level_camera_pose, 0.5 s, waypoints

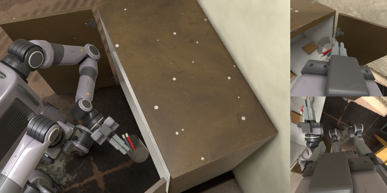R -293 926 218, 0 100 0, -51 0 -86, 94. L -132 1070 245, 70 34 -63, -67 1 -75, 6. Camera 1840, -5 92 39, 100 5 0
R427732304500600500449500414094 L467767311570534437433501425006

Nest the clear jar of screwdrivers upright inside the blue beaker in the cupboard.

R427743304 L467779311570534437433501425005
